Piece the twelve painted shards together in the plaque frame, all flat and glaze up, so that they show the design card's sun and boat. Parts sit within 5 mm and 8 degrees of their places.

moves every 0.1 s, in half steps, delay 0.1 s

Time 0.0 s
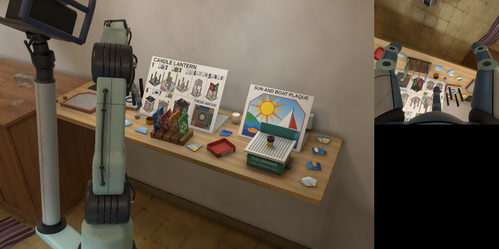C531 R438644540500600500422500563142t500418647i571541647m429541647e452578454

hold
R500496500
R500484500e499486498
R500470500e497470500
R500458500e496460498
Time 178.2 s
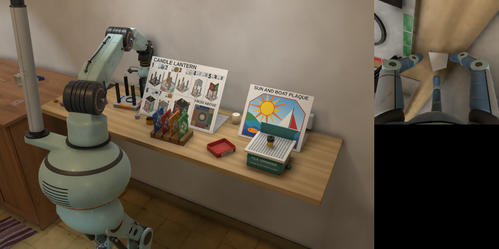C531 R439707692500600500556500583062t500461647i533519647m466519647e424609614

hold
R500500500
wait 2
R500512503500498500500t500513500i489494500m511494500
R501524507
R499518506t500514500i489494500m511493500
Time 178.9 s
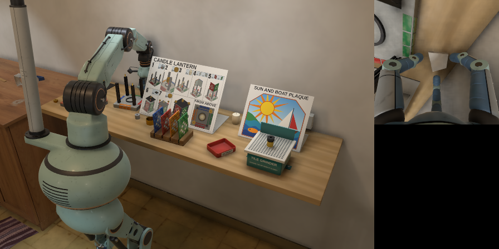C531 R438708692500600500555500583057t500463647i532518647m468518647e424610614

Rt500507499m505497499
Rt500506499i499499499m506497499
Rt500504498i496497498m505497498
Rt500507497i491494496m509495496
Rt500509496i487492495m513493495
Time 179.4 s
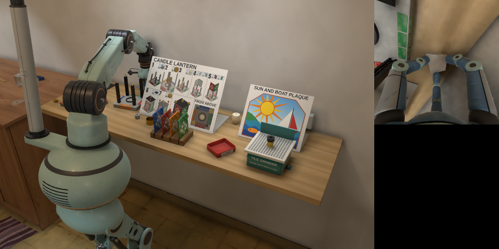C531 R439710693500600500555500584039t500475647i525515647m475515647e424612614

R488504505
R475504508t500509497
R460504512m510494496
R454504517
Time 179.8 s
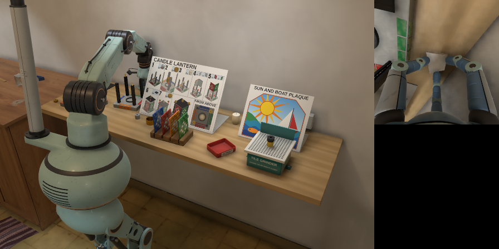C531 R436710694500600500555500583036t500475646i523516647m478513646e423612615

R451504522
R449504523
R448504525
R449504523
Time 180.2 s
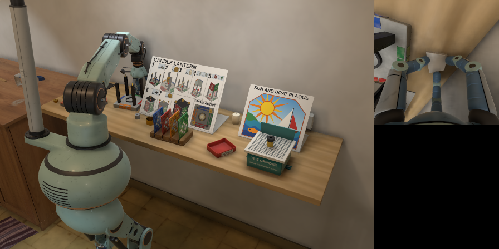C531 R426710698500600500555500583036t500475647i523516647m478513646e417617617

R448504519
R446504510
R444504502
R444504495
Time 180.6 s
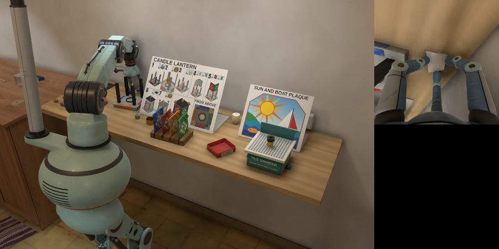C531 R415710702500600500555500583034t500475647i521516647m480512646e411624618

R446504488
R449504482
R458504483
R463504486
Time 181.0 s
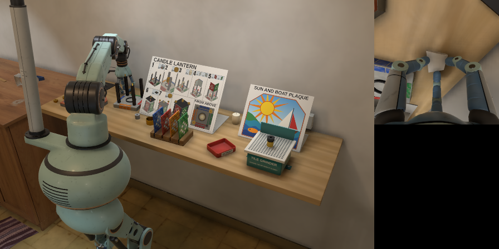C531 R404710700500600500555500583034t500476647i521517647m480513646e406619618

R471504490
R478504492
hold
R496504498
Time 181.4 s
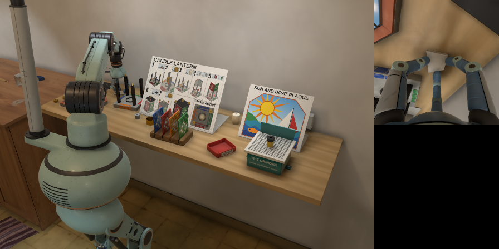C531 R398710698500600500555500584034t500476647i521517647m480513646e403615617

R499504498500500500500
hold
hold
R499502498t500507497i493492496m506495497
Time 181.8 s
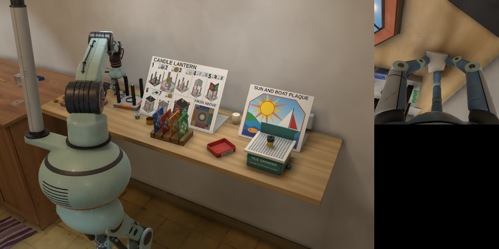C531 R398710698500600500555500584034t500476647i521517647m480513646e403615617

Rt500500499i499496498m499499499
R498498501t500492500i507500500m492503501
R500494500500502500500t500489500i509501500m489505501
R500488500500512500500t500489500i509502500
R500482500500528500500t500495500i505502500
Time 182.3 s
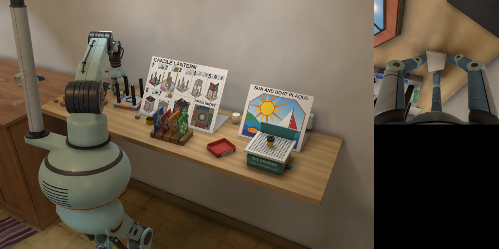C531 R397709698500600500556500583048t500467646i528516646m473516646e403614617

R500486500500554500500
R500494500500576500500
R500498500500588500500t500501500
R500500500500590500500
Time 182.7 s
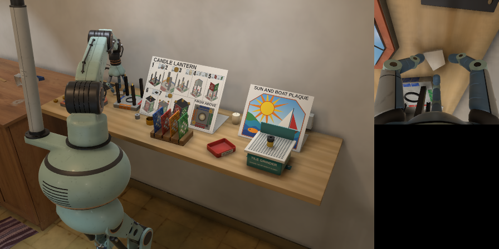C531 R397707698500600500587500550055t500464646i531518646m469518647e403613616

R499502498500582500500
R497504500500570500500
R498502501500546500500
R500502500500524500500
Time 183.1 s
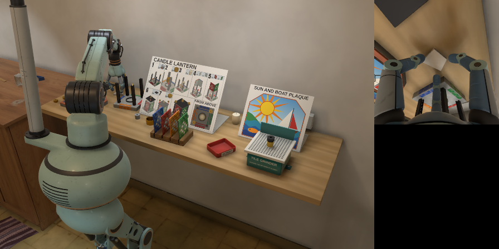C531 R397707698500600500600500495054t500465646i531518646m469518647e402613616

R500502500500510500500
hold
hold
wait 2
R499512498500498500500t500511500i490494500m510494500
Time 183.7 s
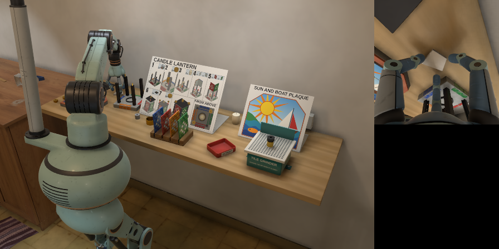C531 R397707698500600500599500488054t500465646i531518646m469518647e402613616

R497520500500496500500
R497516500500496500500t500511500i490494500m511494500
Rt500510500i490494500m510494500
R500502500t500502499i497498499m504498498
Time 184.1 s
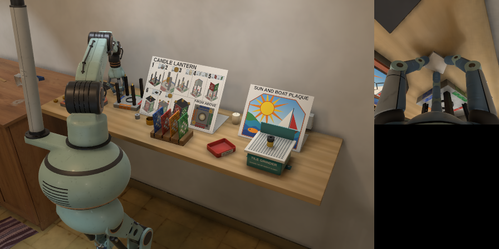C531 R397710698500600500600500490035t500475646i522513647m477513647e402615617

Rt500505497i492496496m509495495
R500504500t500505497i491495495m511494494
R500500500i490495495
R500496500t500506498
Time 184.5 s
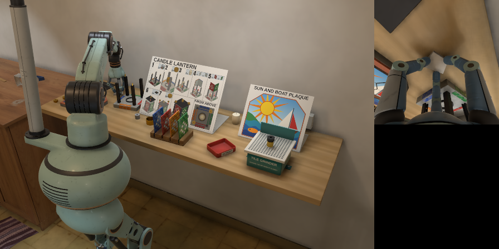C531 R397710698500600500600500491033t500477646i522512647m478512647e402615617

R500492500t500505498i491496496m510495496
R499480498t500504499i493497497m508497497
R493466495
R476458481
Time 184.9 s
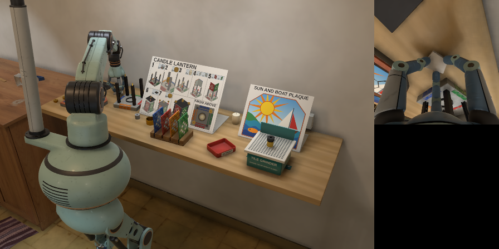C531 R397708698500600500600500491032t500477646i522511647m478512647e402613616

R458460465500496500500
R441474450500484500500
R430490443500470500500
R426498439500458500500
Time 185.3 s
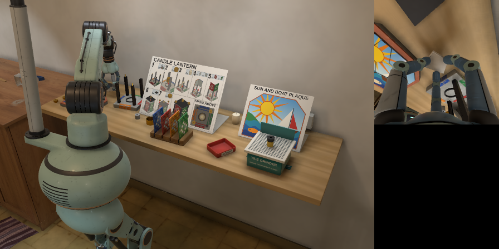C531 R388700691500600501600500496031t500478646i523511646m478512647e399600612

R426500439498452501500t500501499i491498497m509497497
R426500439497448500500t500503499i494498498m506497498
R428500440499446498500t500504499i495498499m505497499
R425500440500446500500t500500502i501501503m499501503
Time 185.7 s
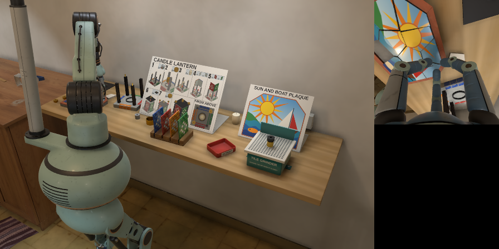C531 R372700678500600500595500530017t500482644i514508643m486508644e391590606

R425500440498446501500t500500502
R429500442498450501500t500499501i501501501m499501501
R457500463498470501500t500499501i501501501m499500501
R485500489498490501500t500502499i496498498m504497498
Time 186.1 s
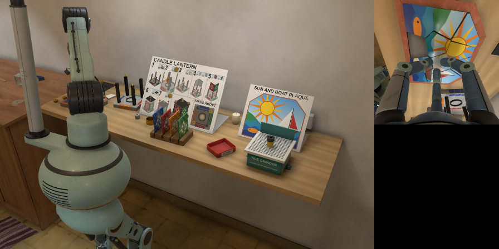C531 R355700665500600501576499565018t500483646i515509646m486508646e383584601

R500500500t500499500i501500500m499500500
Rt500503499i496498499m504498498
R500500500500500500500t500505498i494497497m506497497
R509500508500496500500t500502499i498499499m503499499
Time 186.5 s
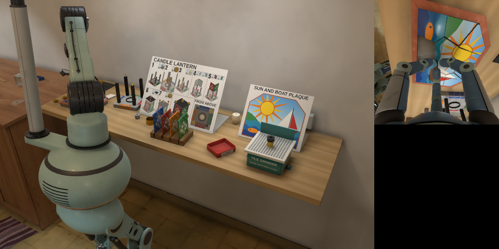C531 R354700664500600500573500569015t500483646i514508645m487507645e382584600

R525500518500488500500t500489501i510505501m490506501
R545500533500466500500t500478502i520511503m479512503
R560498544500438500500t500479502i520511503m478512503
R572498552500418500500
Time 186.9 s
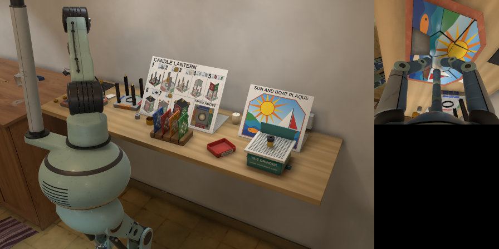C531 R359700667500600500564500577029t500475646i519511645m482511645e385585602

R574498556502410499500t500495500i507504500m493504500
R574502556502412499500
R574504556502414499500
R561514546500438500500
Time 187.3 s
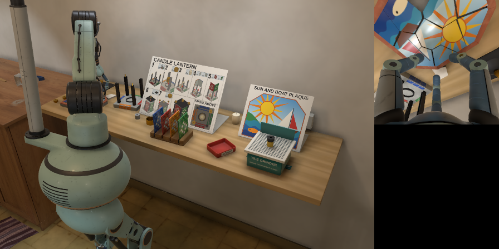C531 R375699679500600500505500600058t500463647i532518647m468518647e393591607

R548526536500468500500
R527532524502488499500
R510530510
R500520503
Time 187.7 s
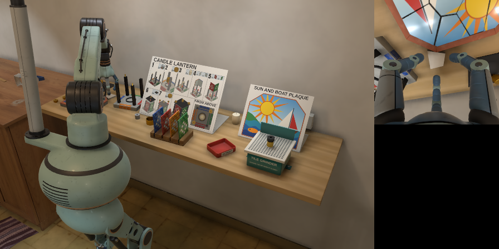C531 R386704687499600500475500597059t500462647i533519646m468519646e398599611

hold
R500502500
hold
hold
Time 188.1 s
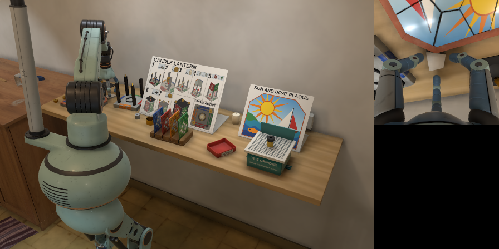C531 R386707687500600500475500597059t500462647i533519646m468519646e397600612

R500514500t500502500i498499500m502499500
R501528502500498500500t500512500i490494500m510494500
R501522502
Rt500512500i490494500m510494500
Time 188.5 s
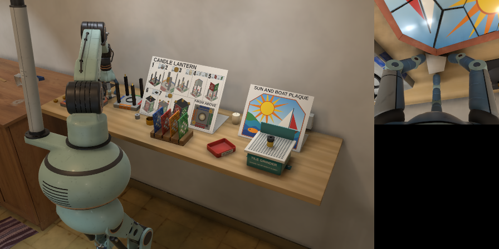C531 R386711687500600500474500596047t500469647i528516647m472516647e397602613

Rt500502499i498499499m502499499
Rt500505497i493496497m506497497
Rt500506497i492495496m507496496
Ri493495497
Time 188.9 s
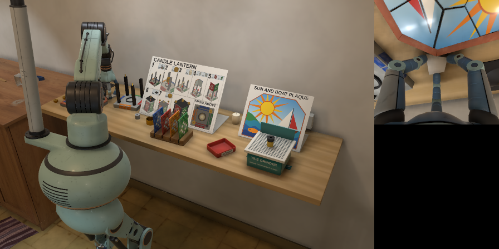C531 R386711687500600500474500596045t500470647i527516647m474515647e397603613

R501500502m506496498
R503498503
R506496511
R510496518m503498499
R514498527t500504499i494496499m503498499
